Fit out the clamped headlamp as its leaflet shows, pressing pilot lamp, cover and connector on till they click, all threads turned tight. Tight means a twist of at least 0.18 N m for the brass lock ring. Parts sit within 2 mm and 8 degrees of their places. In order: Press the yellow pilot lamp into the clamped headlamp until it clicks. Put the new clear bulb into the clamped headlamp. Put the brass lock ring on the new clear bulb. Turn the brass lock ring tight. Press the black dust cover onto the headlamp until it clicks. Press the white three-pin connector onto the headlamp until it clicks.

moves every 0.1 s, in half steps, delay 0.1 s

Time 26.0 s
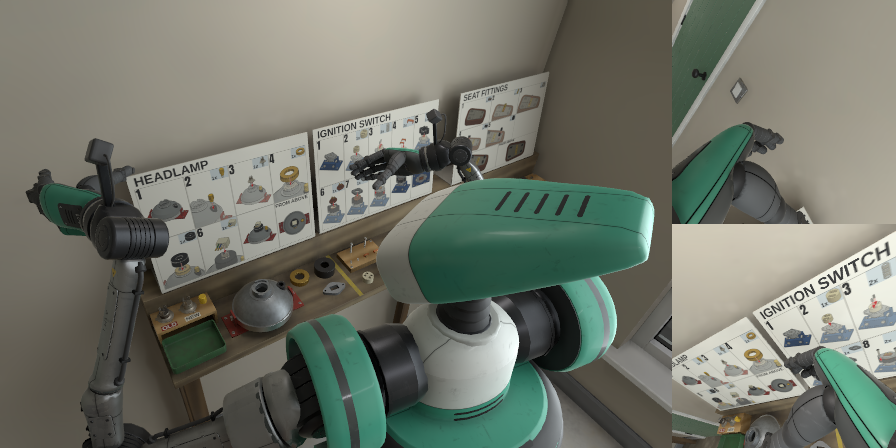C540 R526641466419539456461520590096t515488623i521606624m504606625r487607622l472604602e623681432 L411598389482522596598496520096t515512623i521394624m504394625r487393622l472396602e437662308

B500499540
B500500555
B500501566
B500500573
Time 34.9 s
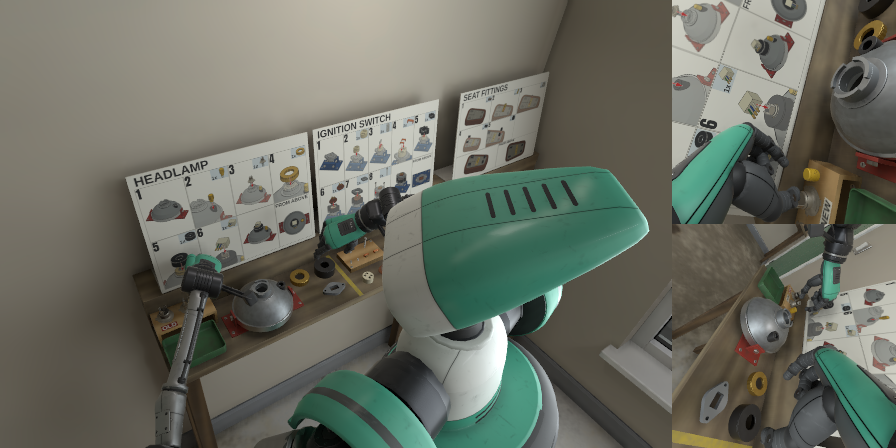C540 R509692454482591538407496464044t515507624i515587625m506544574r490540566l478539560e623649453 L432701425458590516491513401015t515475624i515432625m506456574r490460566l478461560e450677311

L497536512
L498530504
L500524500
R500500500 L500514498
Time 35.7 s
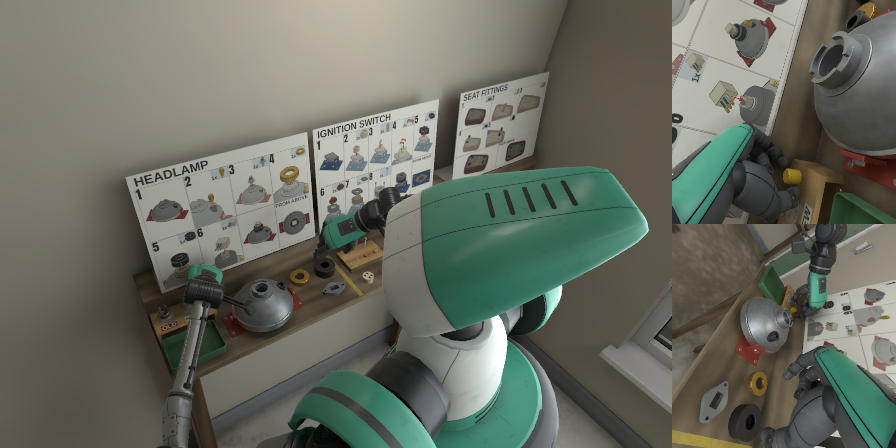C540 R509692454482591538407496464044t515507624i515587625m506544574r490540566l478539560e623649453 L432709427458589516490513401015t515475624i515432625m506456574r490460566l478461560e452680312

hold
L500500500t500495500i500505500
L500502500
Li500505500
Lt500496500i500506500
Lt500497500i500505500
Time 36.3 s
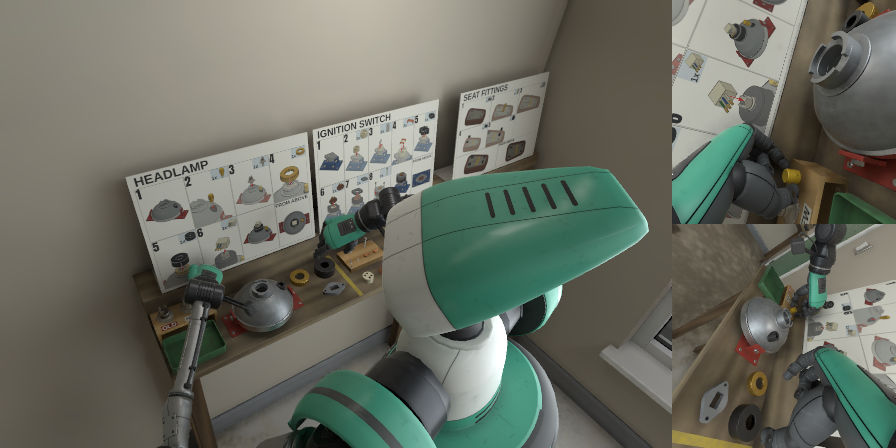C540 R509692454482591538407496464044t515507624i515587625m506544574r490540566l478539560e623649453 L432709427458589516490513401008t515470624i515437626m506456574r490460566l478461560e452680312

Lt500497500i501506500
Li501505498
L500496500t501489497i502512496m500500498r500499498l501500498
L502474500t502481493i503518492m500500497r500500497
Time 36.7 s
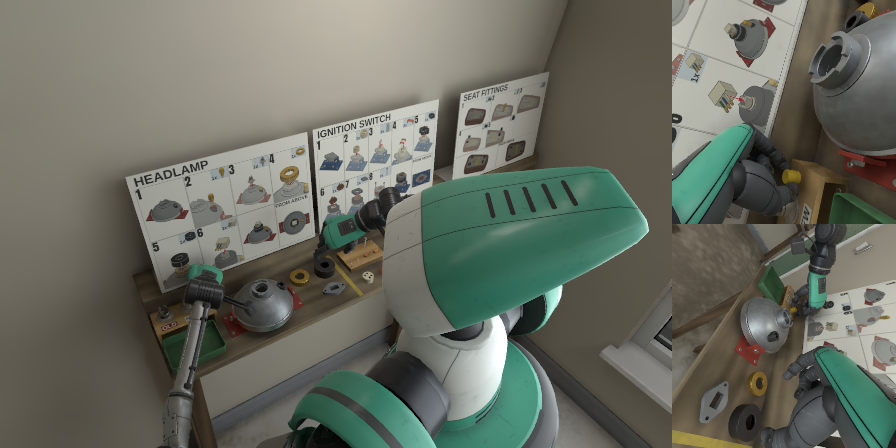C540 R509692454482591538407496464044t515507624i515587625m506544574r490540566l478539560e623649453 L432709427458589516490513401005t515469625i516441626m506456574r490460566l478461560e452680312

L506448500t502478492i503519492l501500497
L526430504500502500500i503520492m500500497r500500497l501500497
L555428512500504500500m500500497r500500497
L584442519500508500500i504520492m500500497r500500497l501500498
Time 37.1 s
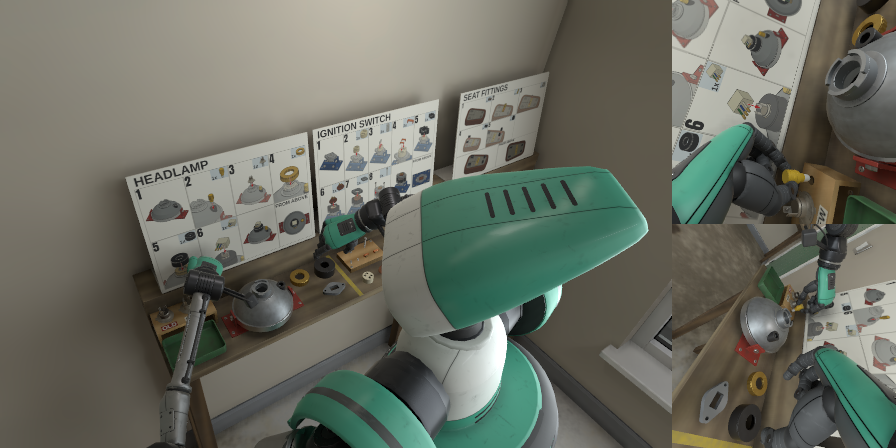C540 R509692454482591538407497464044t515507624i515587625m506544574r490540566l478539560e623649453 L435699427459589517490514401003t515467624i516442625m506456571r490460562l479461556e451677314

L602458522498508500500m500500497r500500497l500500498
L610470523498508500500
L610470523500508500500t503480493m500500497r500499497l500500498
L608472523500510500500
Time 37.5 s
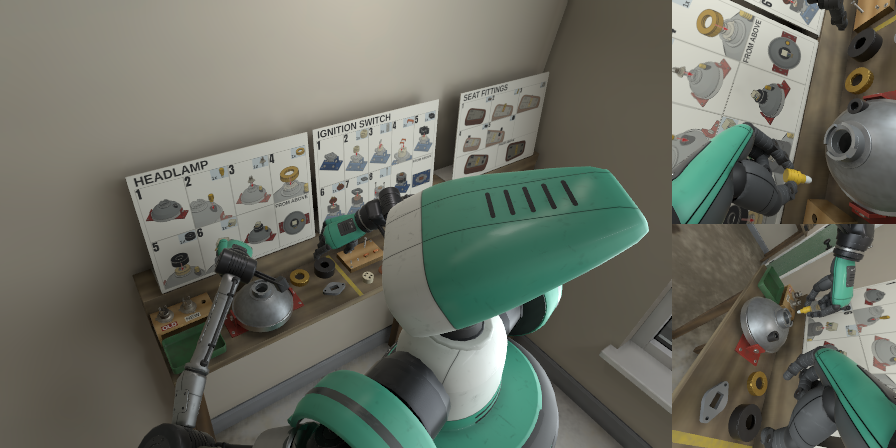C540 R509692454482591538407497464044t515507624i515587625m506544574r490540566l478539560e623649453 L456691432459589519484513402003t513467624i521442626m506456567r490460559l479461554e453677323

L606474521500508500500t506480493i499521491m500500497l500499498
L590484519500508500500e514496547
L569500514500506498500t506480493m500499498r499499499e513498533
L541522509
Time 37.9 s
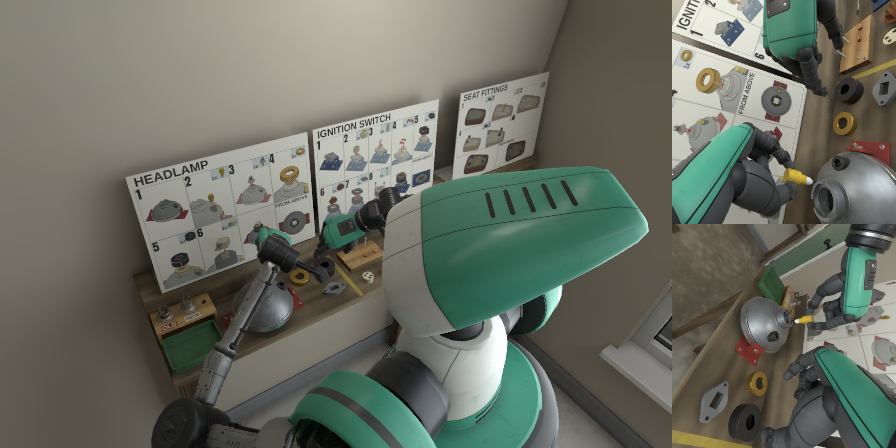C540 R509692454482591538407496464044t515507624i515587625m506544574r490540566l478539560e623649453 L475687436460589521479513403002t514467624i523443626m506456564r491459557l479460552e455677332

L518536503t507479492m500499499l500499499
L504540500i497521490r500499499
L500534500
L500524500t507480493r500499499l500499499
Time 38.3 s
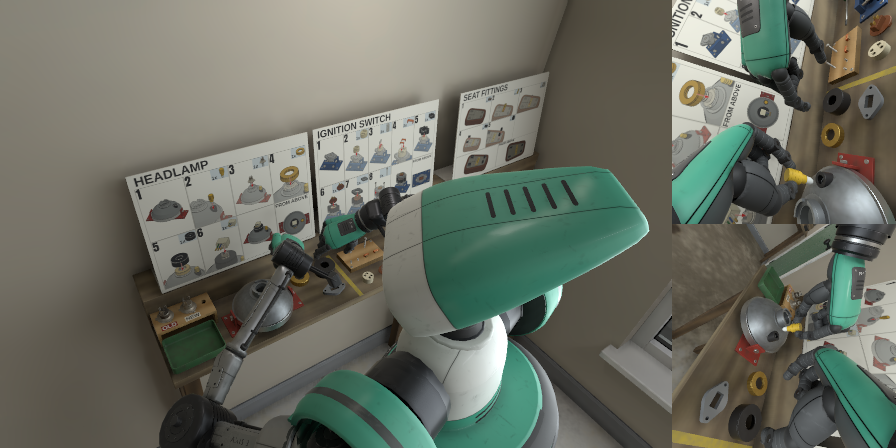C540 R509692454482591538407496464044t515507624i515587625m506544574r490540566l478539560e623649453 L479693436461590521478513403004t516467624i518442626m506455563r490458556l478459551e457680331

L500514500i503518492r500499499
hold
Lt499479492i503518493
hold
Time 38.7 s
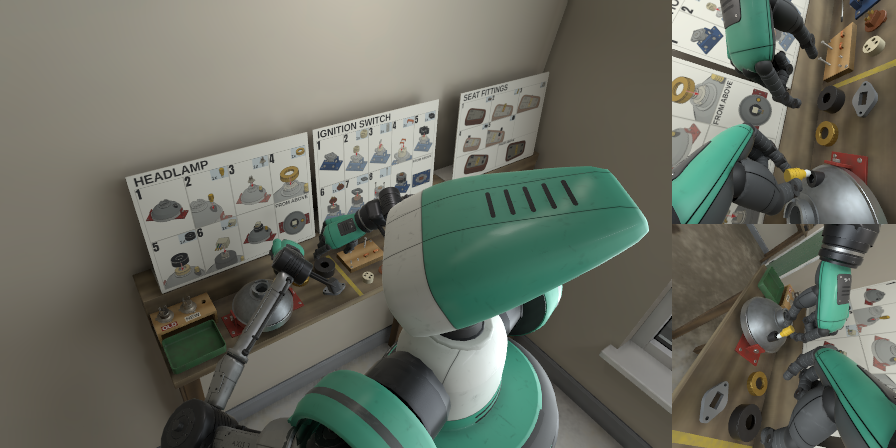C540 R509692454482591538407496464044t515507624i515587625m506544574r490540566l478539560e623649453 L479696436461590521478513403003t522467624i516442625m506455563r490457556l478458550e457681330

hold
L500500502492500505500t498481493i504520492
L500502504487500509500
L500502506485500511500t497482493i504521491
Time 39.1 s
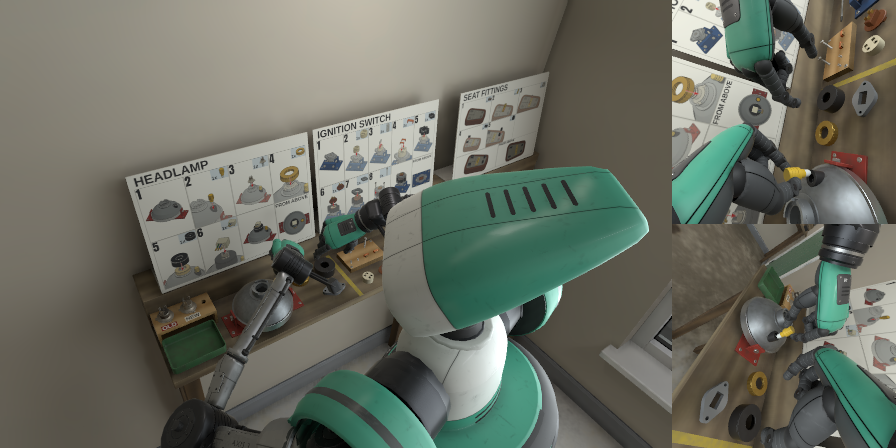C540 R509692454482591538407497464044t515507624i515587625m506544574r490540566l478539560e623649453 L479696436459589519478510403003t521466624i517441626m506455563r490457555l478458550e458680333

L500502504485500511500
L498500504483500511500
L498502504485500509500
L498506504491500507500t504481493i498522490
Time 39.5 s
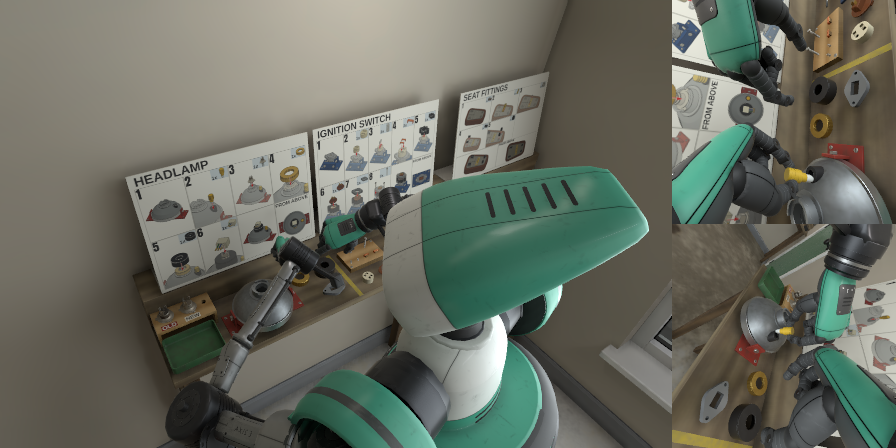C540 R509692454482591538407497464044t515507624i515587625m506544574r490540566l478539560e623649453 L478696437452587509478497403003t515466623i522442626m506455563r490457555l478458550e459677338

L500514500
L500518500t506481493
L500520498t507480493i503520492
L500524500
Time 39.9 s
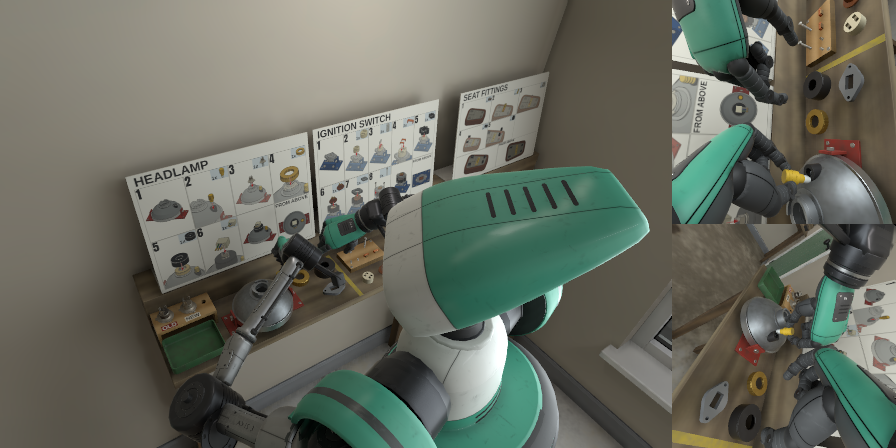C540 R509692454482591538407496464044t515507624i515587625m506544574r490540566l478539560e623649453 L478698437450586507478495403004t513467623i516442625m506455563r490457555l478458550e459677339

L498530500
L498534500
R498500502 L496532498t504481494i504522491
L498520498
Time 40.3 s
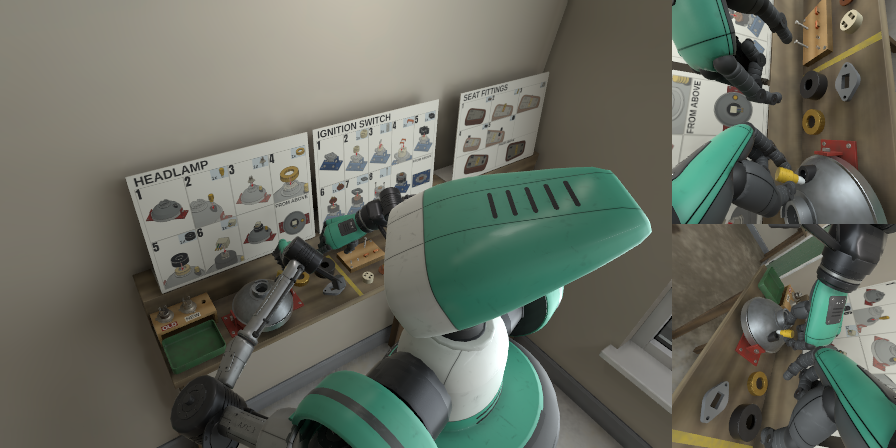C540 R509692454482591538407496464044t515507624i515587625m506544574r490540566l478539560e623649453 L479701437450586506478494403003t514467623i516441626m506455563r490457555l478458550e459678338

L500518498
L498518500
L498514500t507482494i503517493
L498514498
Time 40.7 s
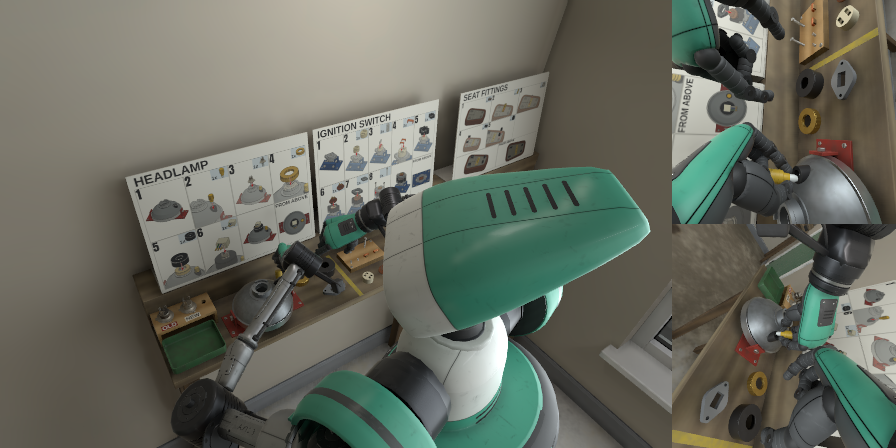C540 R509692454482591538407496464044t515507624i515587625m506544574r490540566l478539560e623649453 L479704438450587507477494403000t511464623i517445625m506455563r490457555l478458550e460679338

L498510496
hold
hold
hold
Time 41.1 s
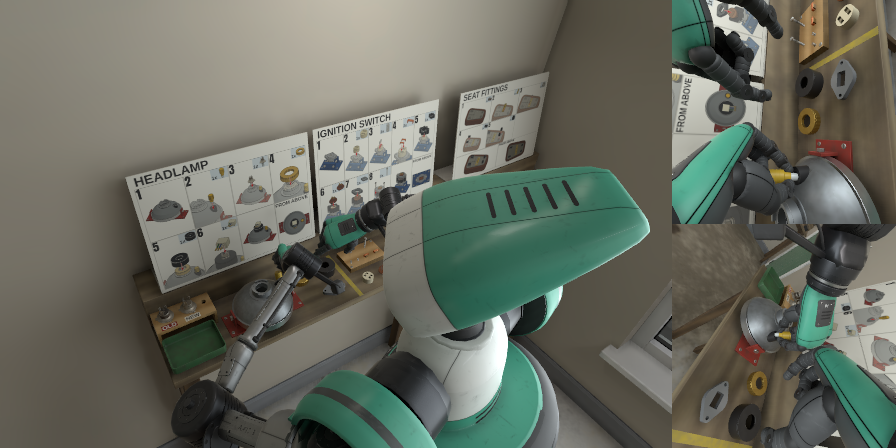C540 R509692454482591538407496464044t515507624i515587625m506544574r490540566l478539560e623649453 L478704438450586507478495403000t512464623i518445625m506455563r490457555l478458550e460679337

L500514498
L500516498
L500518496
L500520496t506482493
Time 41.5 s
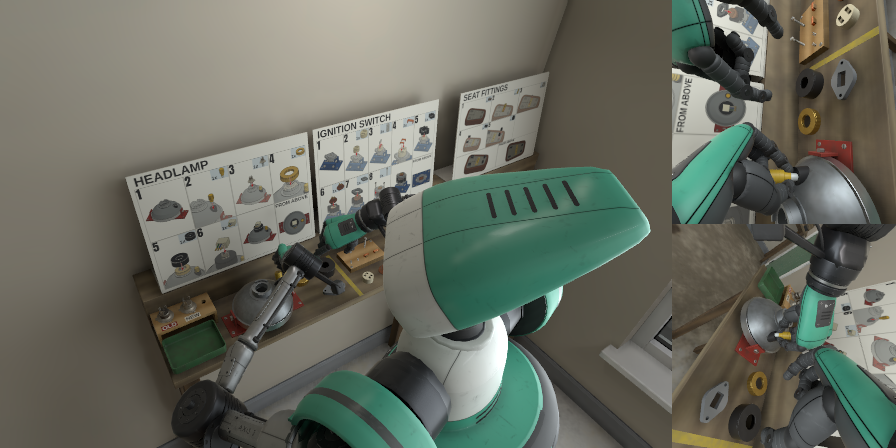C540 R509692454482591538407496464044t515507624i515587625m506544574r490540566l478539560e623649453 L478704438450586508478496403000t512464623i518445625m506455563r490457555l478458550e460679337

hold
hold
L498524496t505483494i502517492
L498526496
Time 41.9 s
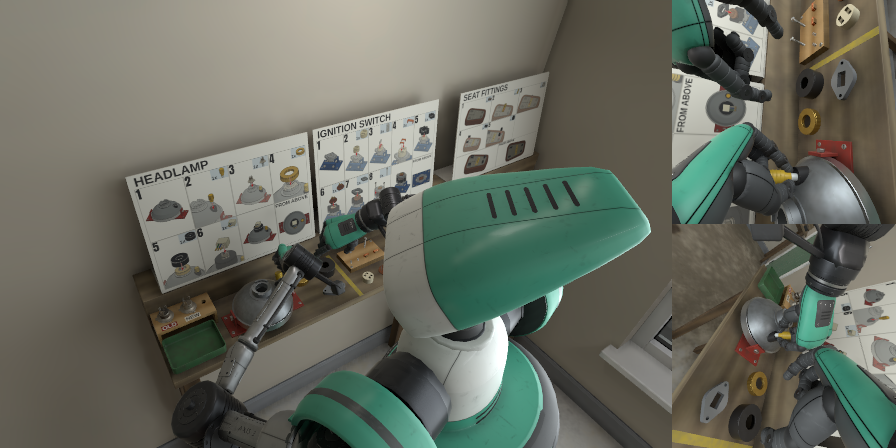C540 R509692454482591538407496464044t515507624i515587625m506544574r490540566l478539560e623649453 L478704438450586508478496403000t513465623i518445625m506455563r490457555l478458550e460680337

L500528496
L503532494
hold
hold
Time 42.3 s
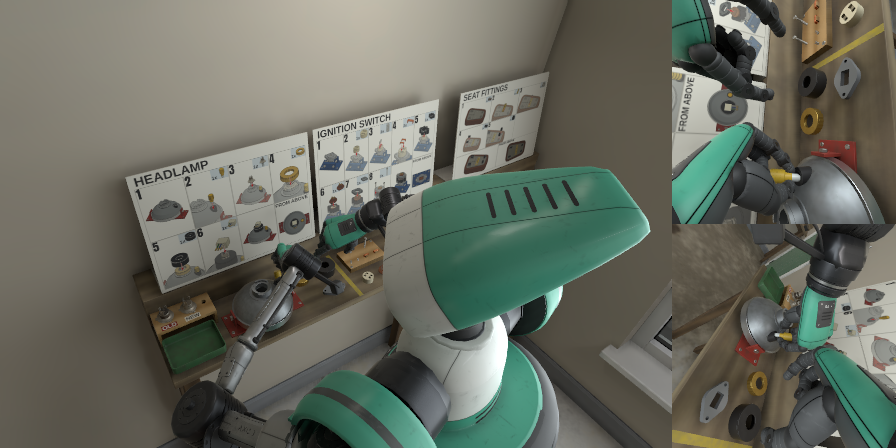C540 R509692454482591538407496464044t515507624i515587625m506544574r490540566l478539560e623649453 L478704438450586509478497402000t512465623i521447624m506455563r490457555l478458550e460680337

L503534492
L503536492
L503540492
hold
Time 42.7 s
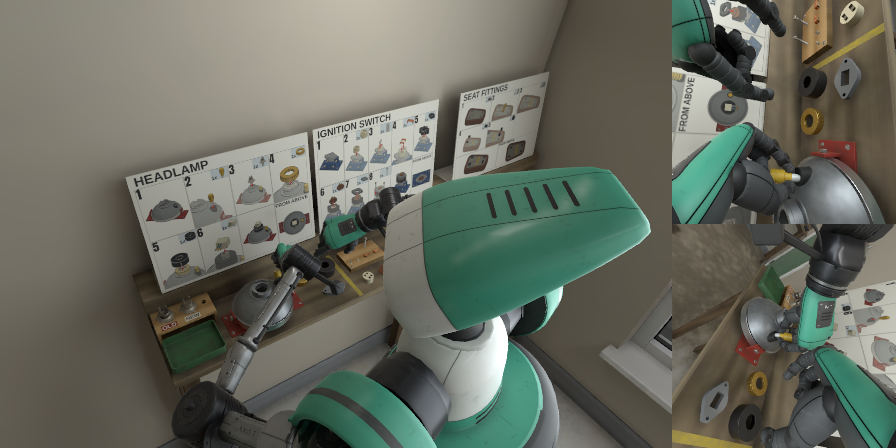C540 R509692454482591538407496464044t515507624i515587625m506544574r490540566l478539560e623649453 L478704439450586509478498402000t512465623i521447624m506455563r490457555l478458550e460680337

L503542490
hold
hold
L503534492
L503528494
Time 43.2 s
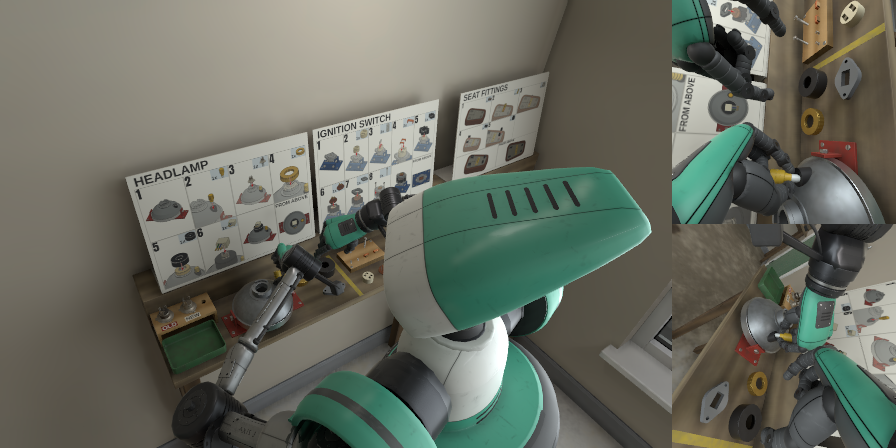C540 R509692454482591538407496464044t515507624i515587625m506544574r490540566l478539560e623649453 L478704439450586510478498402000t511465623i521447624m506455563r490457555l478458550e460680337

L502522496
L502514496
L502508498
L502502500
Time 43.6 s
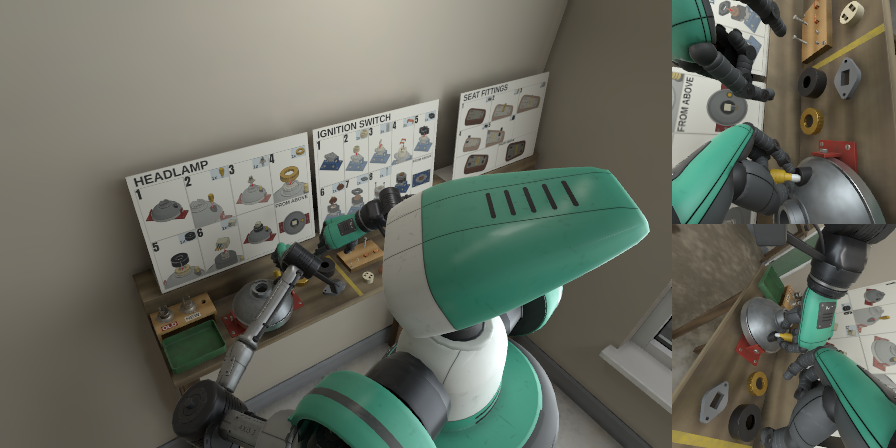C540 R509692454482591538407496464044t515507624i515587625m506544574r490540566l478539560e623649453 L478704439450586508478496403000t512465623i522447624m506455563r490457555l478458550e460679338

L500496500
L500492500
L500488500
L500484502
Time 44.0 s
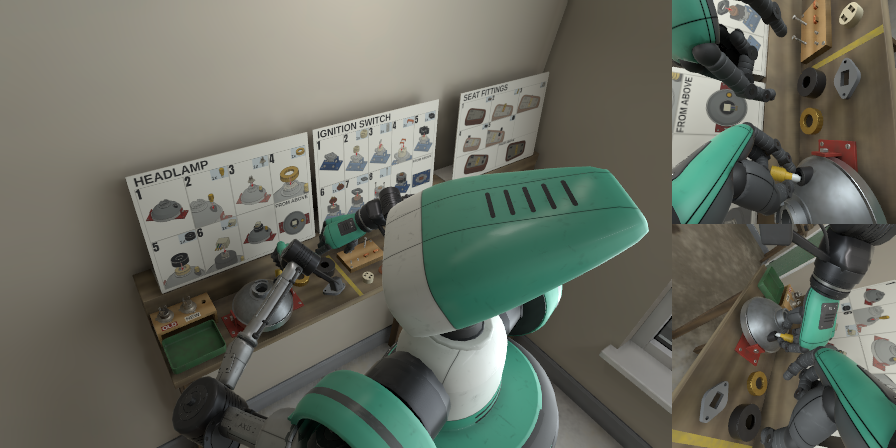C540 R509692454482591538407496464044t515507624i515587625m506544574r490540566l478539560e623649453 L478703439450587506478494403000t511464623i523447624m506455563r490457555l478458550e460678339

L500486502
L498490502
hold
hold
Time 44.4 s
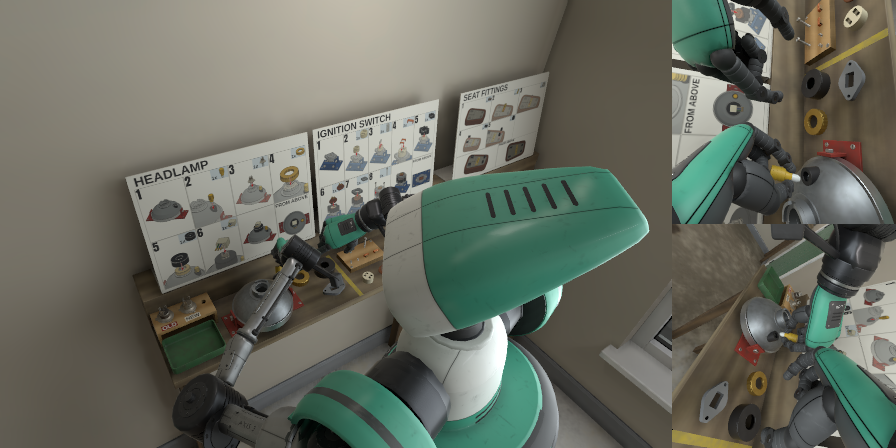C540 R509692454482591538407496464044t515507624i515587625m506544574r490540566l478539560e623649453 L477700439450587507478495403000t511464623i523447624m506455563r490457555l478458550e460678340

hold
hold
L504500496505498508500t507486495i497514493
L507502493509494513500t507490497i496511495
L507502493511494517500t506492498i496509496
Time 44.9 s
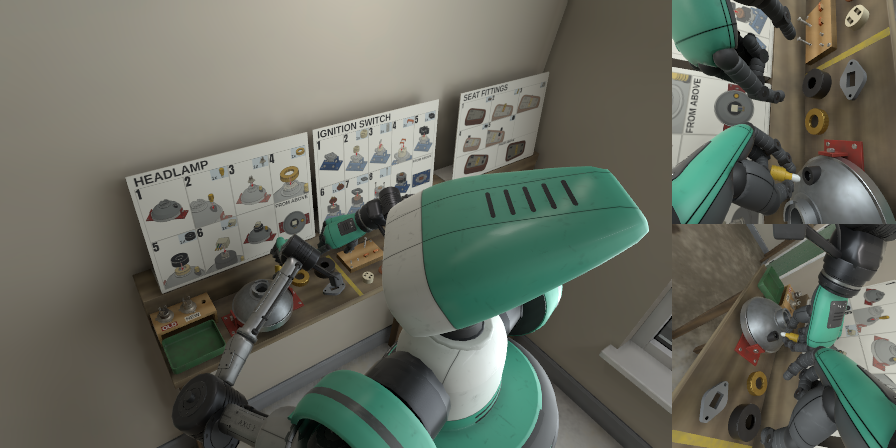C540 R509692454482591538407496464044t515507624i515587625m506544574r490540566l478539560e623649453 L478700439448585508478496402000t511464623i521446624m506455563r490457555l478458550e460678339

L507500493512494519500t506493498i499508497e498500498
L507500493512494519500t503493498i500507498
L508502495512494519500t502493498
L506502496511494517500t500494499i500507498
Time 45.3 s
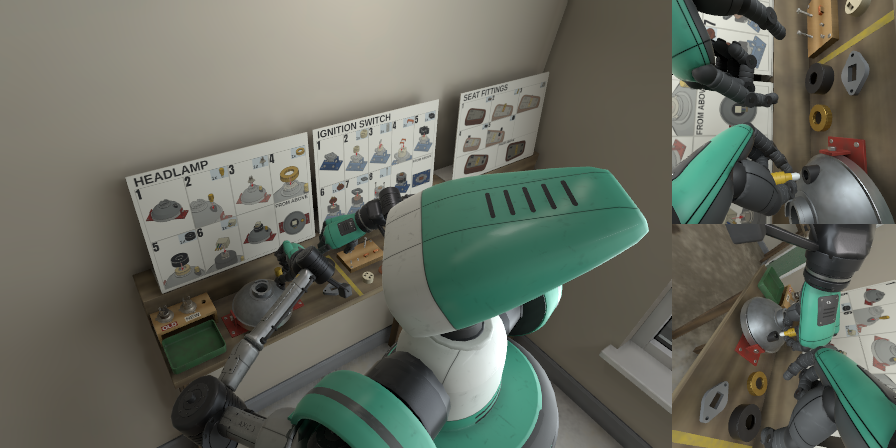C540 R509692454482591538407496464044t515507624i515587625m506544574r490540566l478539560e623649453 L479700438437577512483502401001t514466624i517445625m506455563r490457555l478458550e460679338

L508500495511494517500t500495499
L506500496507496511500t499495498i501507497
Lt500495498r500500501l500500501
Li501505498
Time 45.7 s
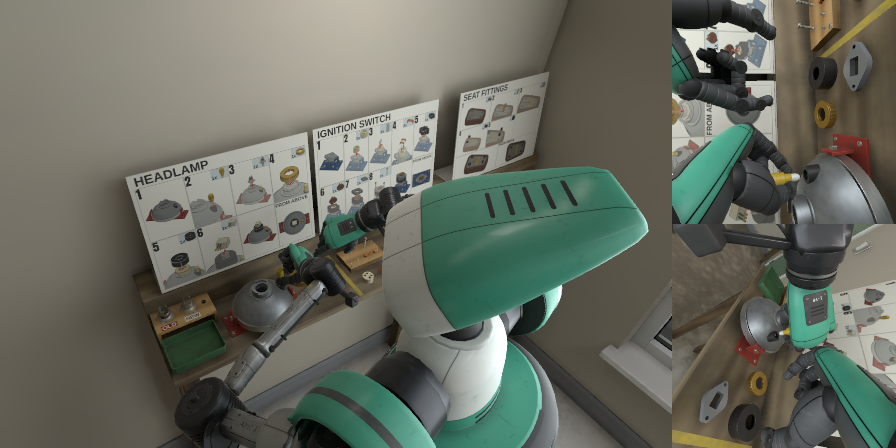C540 R509692454482591538407496464044t515507624i515587625m506544574r490540566l478539560e623649453 L479700437430570514486506401002t512467624i516446624m506455563r490457555l478458550e461680338

Lm500500501l501500501
hold
Lt500495499
hold
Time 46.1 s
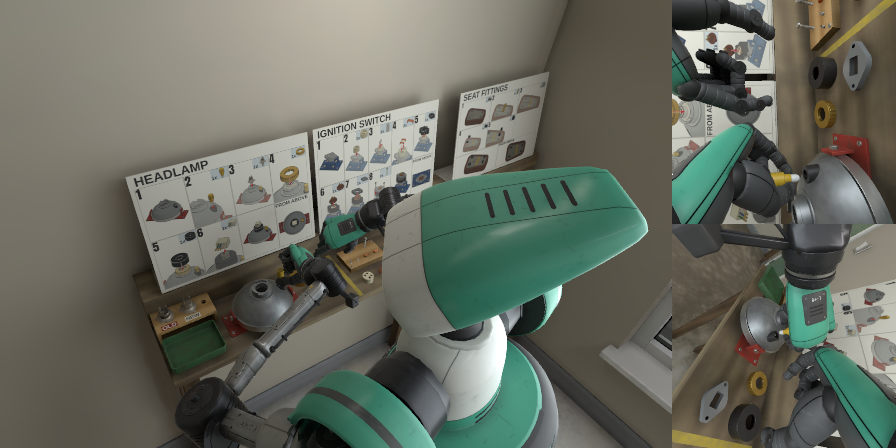C540 R509692454482591538407496464044t515507624i515587625m506544574r490540566l478539560e623649453 L479700437430570514486506401002t512467623i517445624m506455564r490457557l478458551e461680338

L498500500
L498502502
L498506504
L500508504
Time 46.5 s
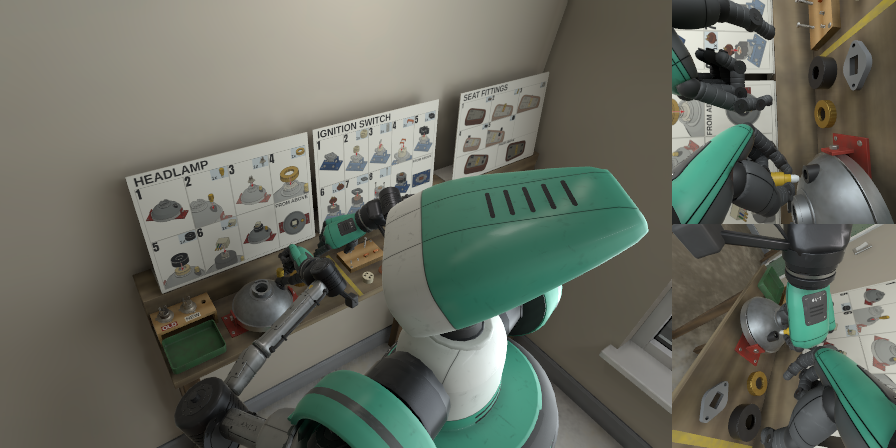C540 R509692454482591538407496464044t515507624i515587625m506544574r490540566l478539560e623649453 L479700437430570514486506401002t511467624i517446624m506455564r490457557l478458551e461680339

L500510500
L500512500
L500512498
L500510500
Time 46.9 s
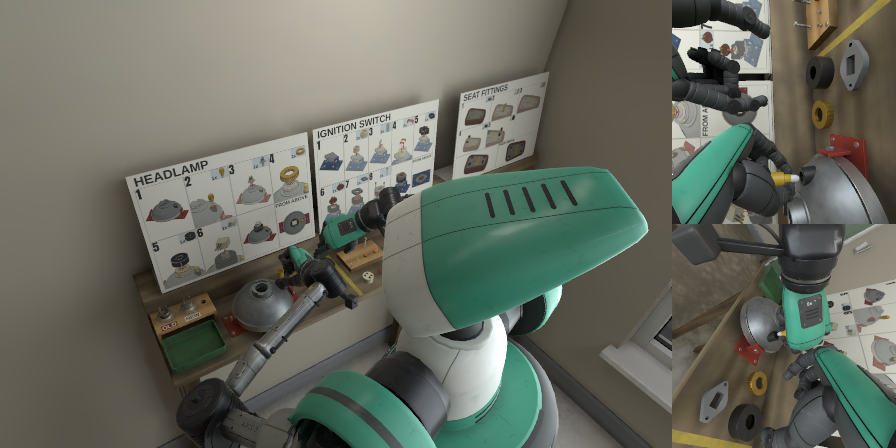C540 R509692454482591538407496464044t515507624i515587625m506544574r490540566l478539560e623649453 L479702438430570514486506401002t511467624i517446624m506455564r490457557l478458551e461681338

L500508500
L500506500
hold
hold
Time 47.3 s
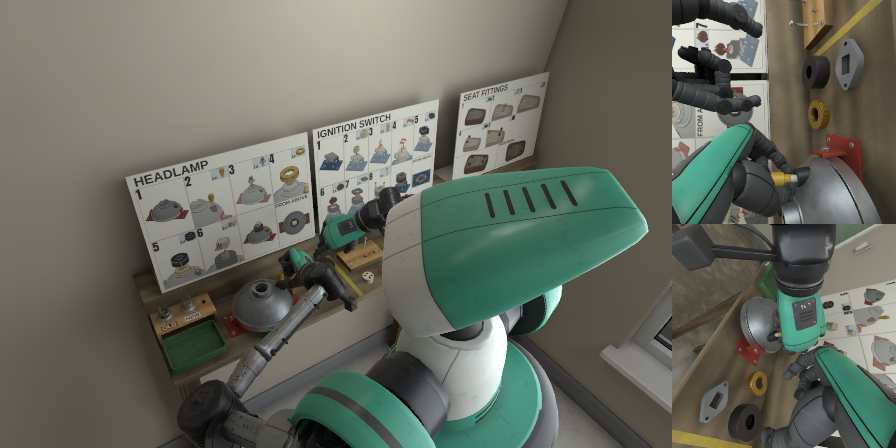C540 R509692454482591538407496464044t515507624i515587625m506544574r490540566l478539560e623649453 L479704438430570514486506401002t511467624i517446624m506455564r490457557l478458551e461681338

L500500500
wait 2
Lt500497499i500502499
Lt499500500i500501500
Lt500501500i500499500
Lt500502500i500498500
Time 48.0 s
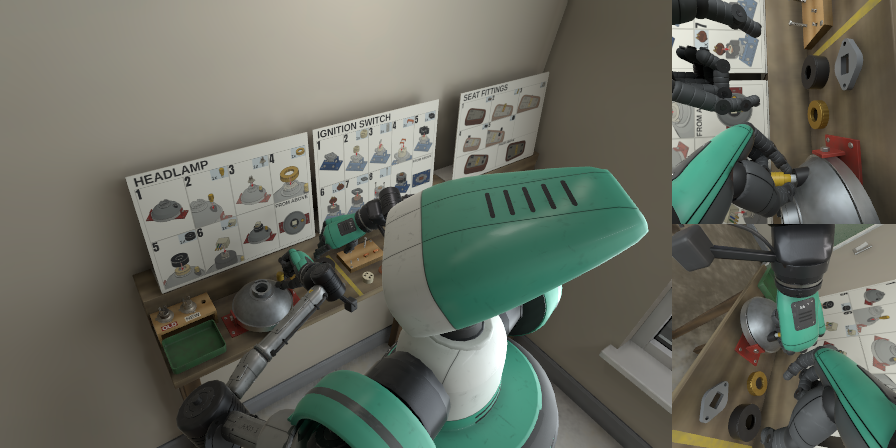C540 R509692454482591538407496464044t515507624i515587625m506544574r490540566l478539560e623649453 L479704438430570514486506401003t510468624i516445625m506455564r490457557l478458551e461681338

Lt501503500i500498500
Lt501503500i500497500
Lt501503500i499494500m500500502r500501502l500501501
Lt502501500i499494500m500502504l500502504
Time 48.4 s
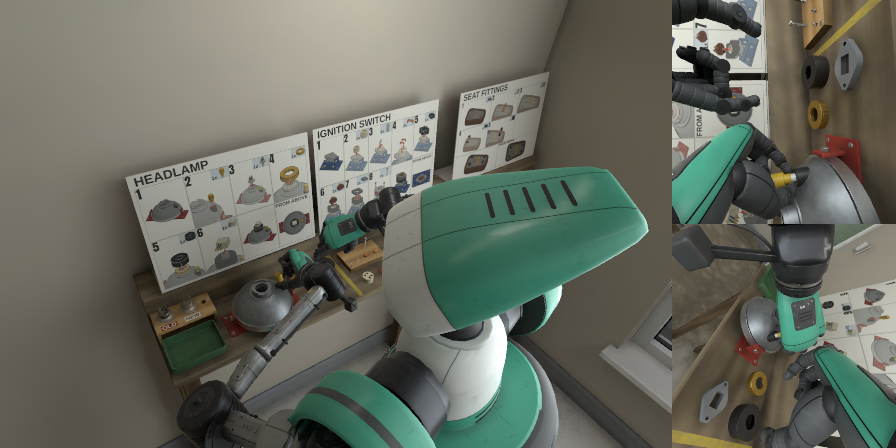C540 R509692454482591538407496464044t515507624i515587625m506544574r490540566l478539560e623649453 L479704438430570514486506401007t511471624i517442624m506455564r490457557l479458551e461681338

hold
Lt503500501m500501503r500500502l500500502
Ll501500501
Lr500500502
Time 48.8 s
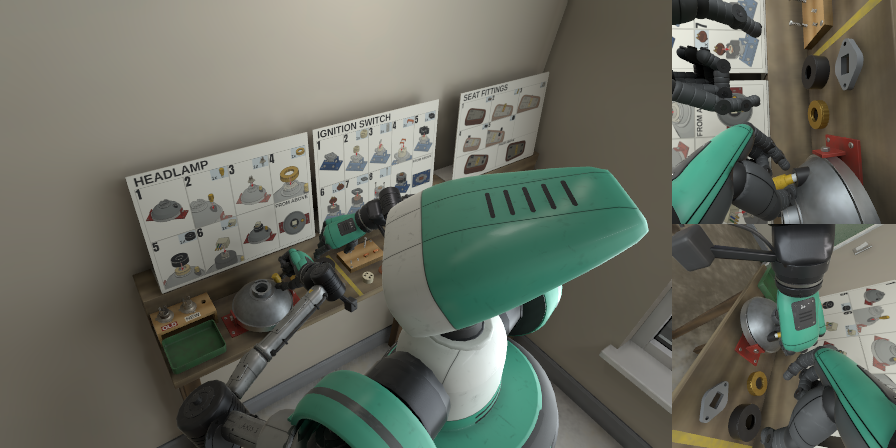C540 R509692454482591538407496464044t515507624i515587625m506544574r490540566l478539560e623649453 L479704438430570514486506401009t512471624i516437625m506457568r490458559l478460555e461681338

Lr500501501
Lt503501500
hold
hold
L498496500497496488500t504505501i499496501m500500502r500500502l500500502
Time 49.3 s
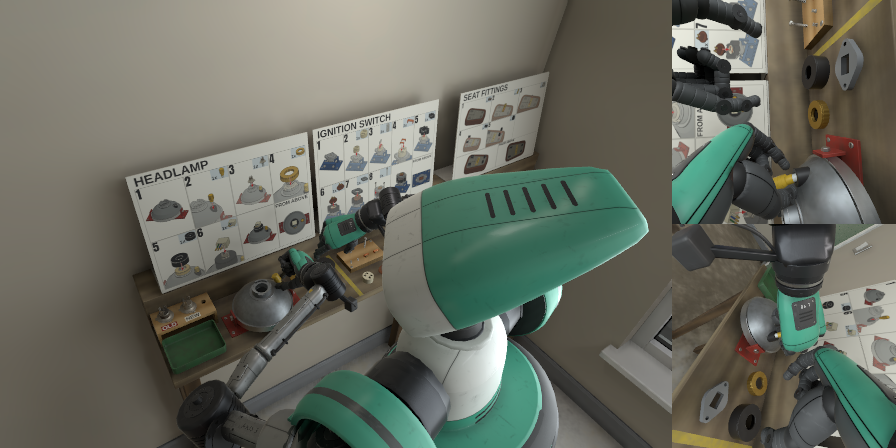C540 R509692454482591538407496464044t515507624i515587625m506544574r490540566l478539560e623649453 L479704438430570514486506401010t512471624i516437625m507456568r490459561l479460555e461681338

L494492500494492476500t505506501i499495501m500501503r500501503
L490486503491488465500t505507501m500501503r500501504
L486486503491486459500t504505500m500500502l500500502
L486486503488484453500t501502500i500499500m500500502r500500502
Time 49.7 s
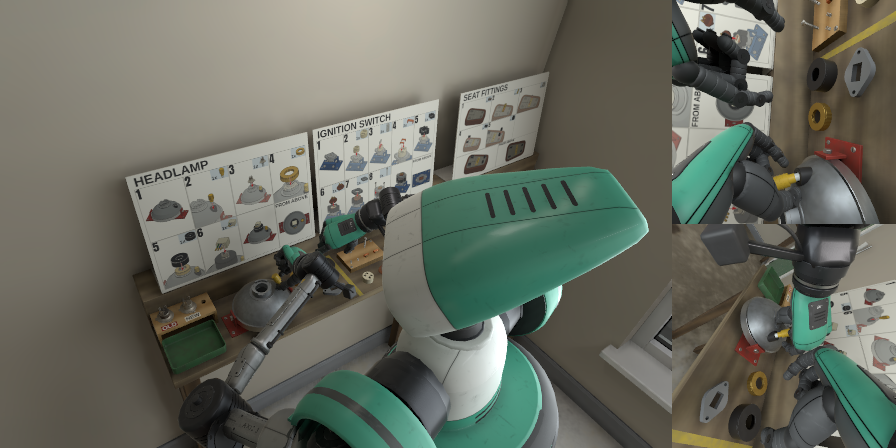C540 R509692454482591538407496464044t515507624i515587625m506544574r490540566l478539560e623649453 L479703438442581507493503400017t517477625i515432626m507457571r490460564l479460557e462681339

L486490503488484451500t498498500m500500502
L486490503488484451500m500500502r500500501l500501501
L484494503488484453500m500499502e503494510
L486494503490486457500t499499500
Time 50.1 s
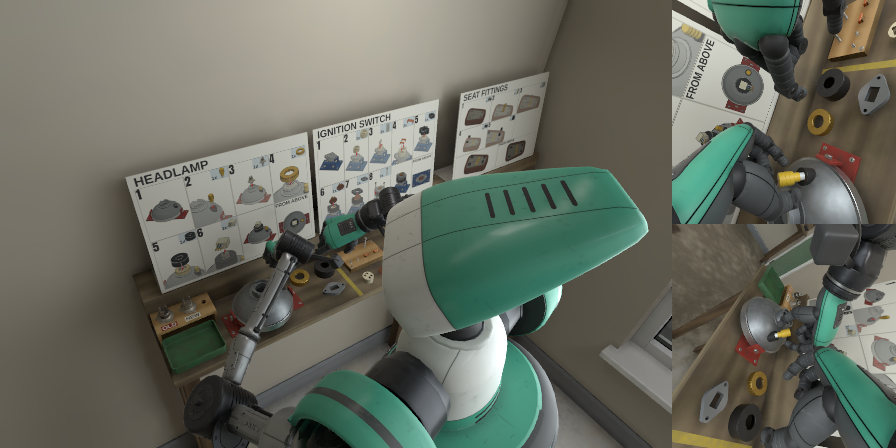C540 R509692454482591538407496464044t515507624i515587625m506544574r490540566l478539560e623649453 L477701438477597493505494400017t516476625i515431626m507457574r490460566l478461559e463681342

L488494501493488462500
L492496501494492472500
L494498500495494482500
L498500500497496490500
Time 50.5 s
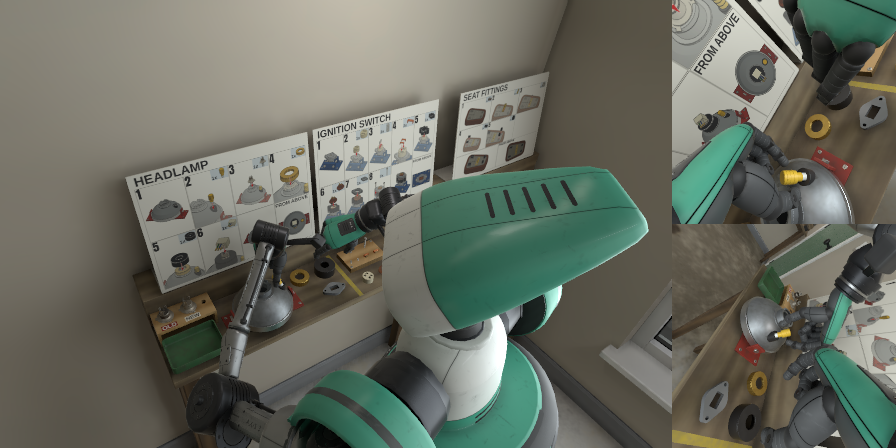C540 R509692454482591538407496464044t515507624i515587625m506544574r490540566l478539560e623649453 L476701438498599487510487401017t515476625i515431626m507456575r490460566l478461559e464680343

L498500500
hold
L500498500500500500500
hold
hold
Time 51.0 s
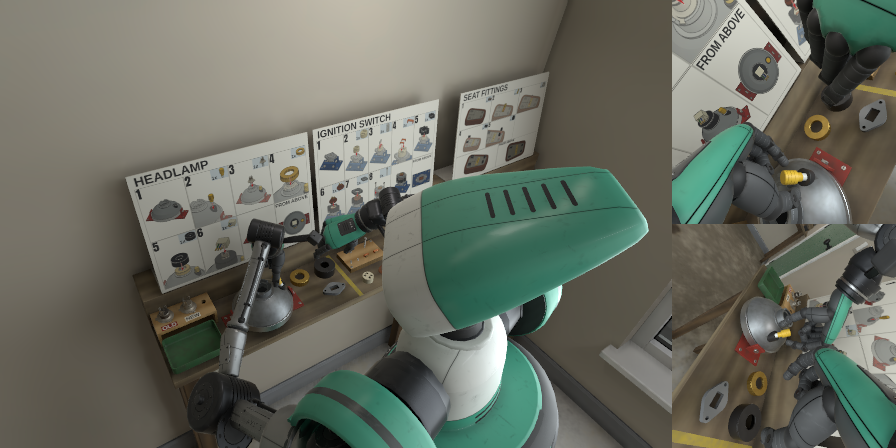C540 R509692454482591538407496464044t515507624i515587625m506544574r490540566l478539560e623649453 L476701438500599486510486401017t515476625i515431626m507456575r490460566l478461559e464680343

hold
L498498498t500494500i500506500
hold
L498498498t500494500i501506500
Lt500495500i501506500
Lt500495500i501506500
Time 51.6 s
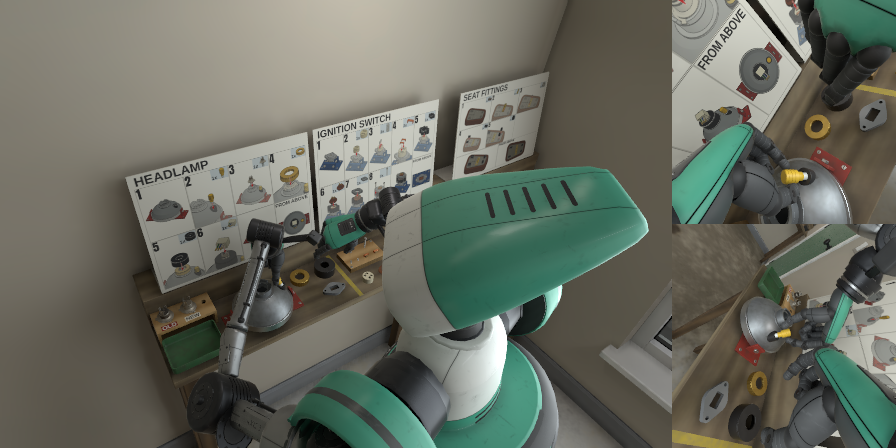C540 R509692454482591538407496464044t515507624i515587625m506544574r490540566l478539560e623649453 L475701438500599486510486401008t515470625i516437626m507456575r490460566l478461559e464680343

Lt499495500i500506500
Lt500496499i500504499m500500499
Lt501491497i501509497m500500497r500499498l501500498
L502500500502502506500t502485494i503514494r500500497
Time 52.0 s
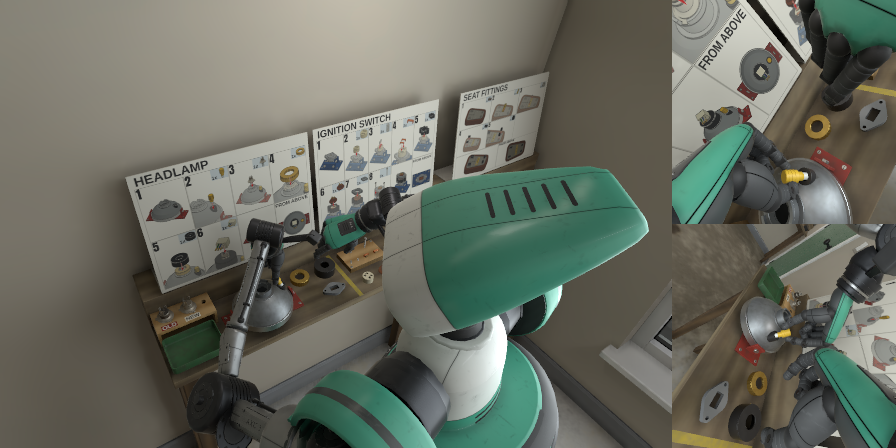C540 R509692454482591538407496464044t515507624i515587625m506544574r490540566l478539560e623649453 L475700438500599486510486401005t515468625i515440626m507456574r490460566l478461559e464680343

L504498498505506514500m500500497l501499497
L508496497508510523500t502483495i503515495m500500497r500500497
L512494495510512529500i502515495m500500497r500500497l501500498
L514494495511514533500m500500497l500500498
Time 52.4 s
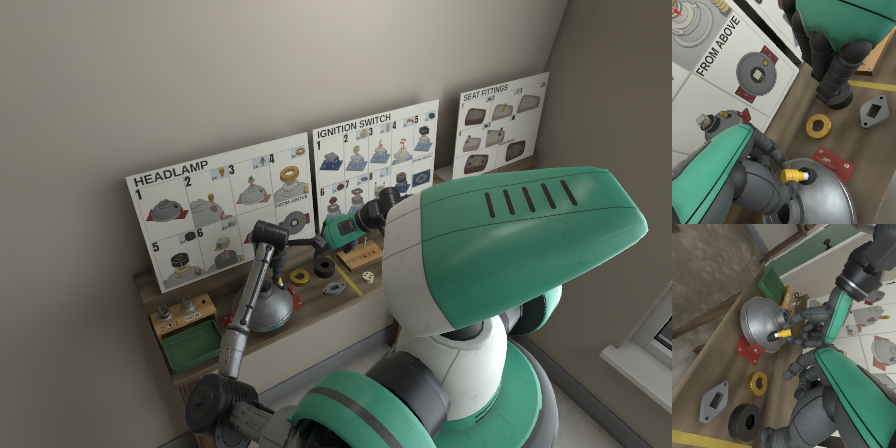C540 R509692454482591538407496464044t515507624i515587625m506544574r490540566l478539560e623649453 L476700438488599491507492401003t515467624i517441626m507456570r491460562l479460556e463681342

L514496495513514535500i501516494m500500497r499500497l500500498
L514498497513516535500
L514500495513516535500t502485495m500500497r500499497l500499498
L514500495511514533500
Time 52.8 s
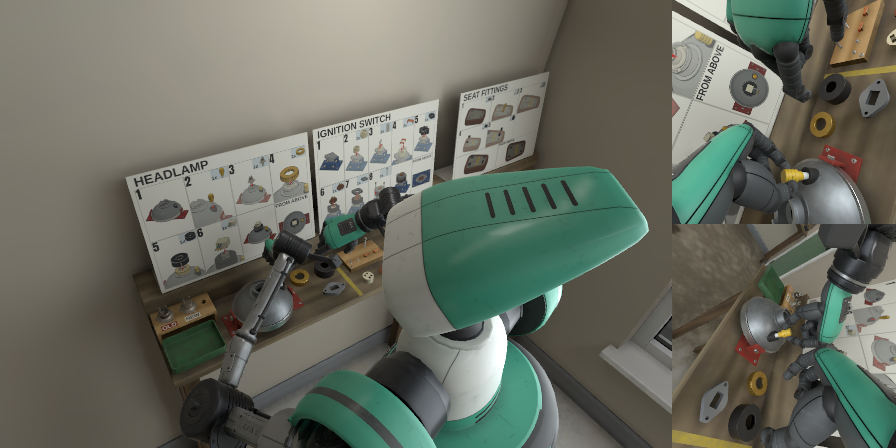C540 R509692454482591538407496464044t515507624i515587625m506544574r490540566l478539560e623649453 L477699438465593502497501400003t515467625i516441626m507456567r490460559l479460554e461681339

L511502493510512529500m500500497r500499498l500499498
L508502495508510521500
L506502498505506516500
L504500500503504510500m500499498r500499499l500499499
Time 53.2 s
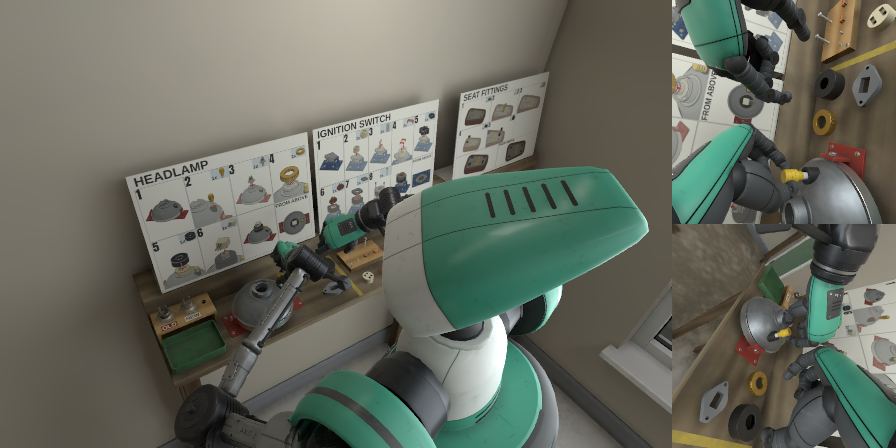C540 R509692454482591538407496464044t515507624i515587625m506544574r490540566l478539560e623649453 L479699437448585512488506401003t515467625i516441626m507456564r490459557l478459552e461682336

hold
L500498498500500500500
Lr499499499
hold
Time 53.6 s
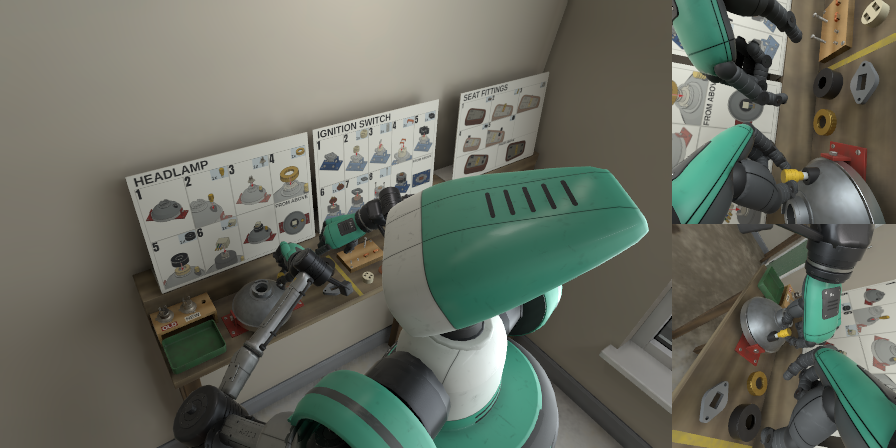C540 R509692454482591538407496464044t515507624i515587625m506544574r490540566l478539560e623649453 L479699437446583513487507401004t515467625i516441626m507455562r490458556l478458551e460682336

L500500500
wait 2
L500502500502500502500
L500506500502500504500
L500508500
